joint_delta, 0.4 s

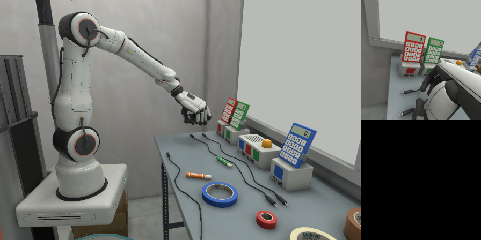R joints -48 3 116 -60 52 90, 509 346 69, 10 22 -97, 92 -38 1, 10, tips 24 44 154, 25 89 157, 9 61 105, -14 57 94, -30 55 85. Torso joints 342. Base. Camera 381 -712 401, 4 96 -27, 100 -4 0

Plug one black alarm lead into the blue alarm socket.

R534468545584384314499t500500500i500500500m500500500r501500500l500500500 B500500500
